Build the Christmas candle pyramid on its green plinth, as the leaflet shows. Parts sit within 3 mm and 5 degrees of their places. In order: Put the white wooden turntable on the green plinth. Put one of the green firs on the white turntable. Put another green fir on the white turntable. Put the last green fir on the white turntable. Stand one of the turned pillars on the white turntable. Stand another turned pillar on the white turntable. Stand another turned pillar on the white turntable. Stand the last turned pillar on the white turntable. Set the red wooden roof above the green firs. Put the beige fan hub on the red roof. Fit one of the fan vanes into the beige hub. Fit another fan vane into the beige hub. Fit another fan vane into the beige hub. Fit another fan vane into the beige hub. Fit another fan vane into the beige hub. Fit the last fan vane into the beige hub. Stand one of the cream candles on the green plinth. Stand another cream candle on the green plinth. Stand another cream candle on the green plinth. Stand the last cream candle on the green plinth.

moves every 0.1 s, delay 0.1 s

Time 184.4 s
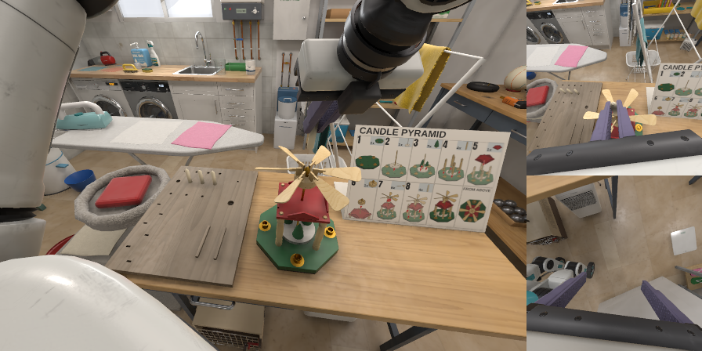C539 R618598200499600500585500448128e592512133 L527543335492576564599500512012e456488312 E531539

L543534470500491499500e560512483
L538542475500492499500e555520485
L533549480500492500500e549527488
L526555490500492500500e541531493
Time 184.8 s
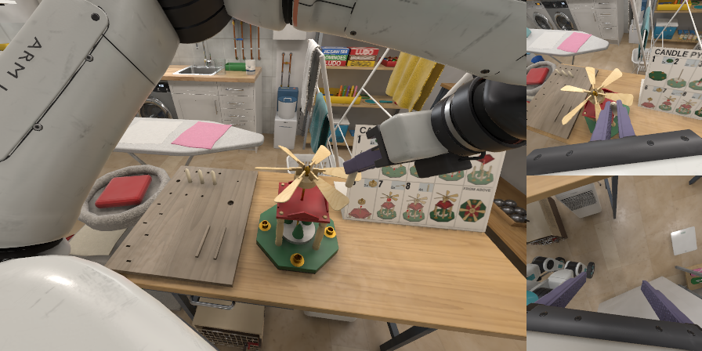C539 R618598200499600500585501448128e592512133 L545559323483576563596500527012e483492304 E531539

L519559499499493499500e532534498
L510561508499494499500e522538506
L502561516500494499500e513540512
L496557523500496499500e505534514
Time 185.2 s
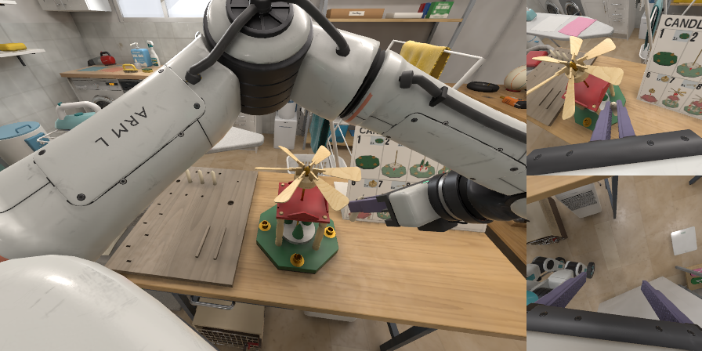C539 R618598200499600500585501448128e592512133 L552585324475576560592500538012e499507302 E531539

L493550526500498499500
L492536522
L493523516
L496511508500500500500
